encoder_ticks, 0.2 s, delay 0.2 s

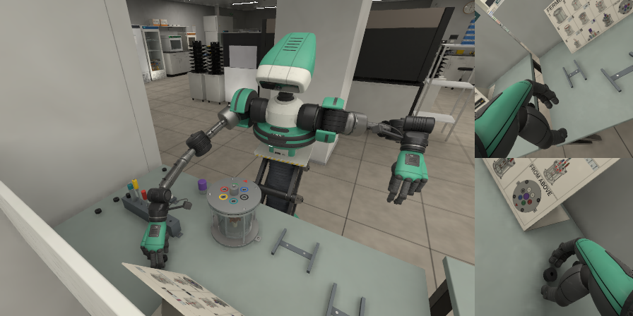R joints 72 25 -58 45 67 -49 -14, 719 -207 18, 0 0 -100, 91 42 0, 41, tips 15 19 124, 23 75 125, 6 75 125, -10 40 66, -21 39 60. L joints 120 122 -86 132 90 -77 11, 340 441 263, 0 -1 -100, -100 -1 0, 46, tips 15 -16 124, 24 -77 125, 6 -77 125, -10 -40 66, -22 -39 60. Torso joints 214. Base. Camera 1022 244 703, -77 -39 -51, -45 89 -1
2862,2328,1389,2557,2809,1494,1891,41,15,19,124,23,75,125,6,75,125,-10,40,66,-21,39,60,3410,3434,1069,3549,3069,1177,2171,46,15,-16,124,24,-77,125,6,-77,125,-10,-40,66,-22,-39,60,214,0,0,2048

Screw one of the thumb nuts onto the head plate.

2861,2327,1389,2556,2808,1497,1890,23,15,31,124,23,65,125,6,64,125,-10,40,67,-21,39,59,3410,3434,1069,3549,3069,1177,2171,46,15,-17,124,24,-77,125,6,-77,125,-10,-41,66,-21,-39,60,214,0,0,2048
